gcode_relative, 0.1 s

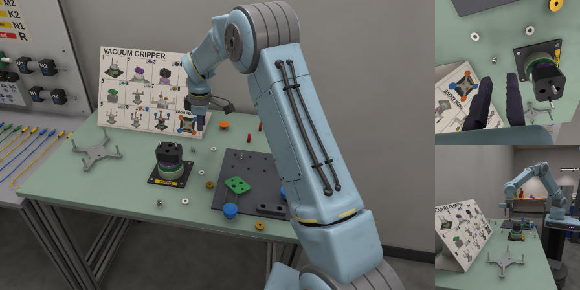R 521 -357 151, 0 0 -100, -28 96 0, 21. Base. Camera 149 261 651, 35 -70 -62, -89 -46 2

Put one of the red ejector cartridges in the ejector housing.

G91 G1 X-8.2 Y-20.7 Z-6.1
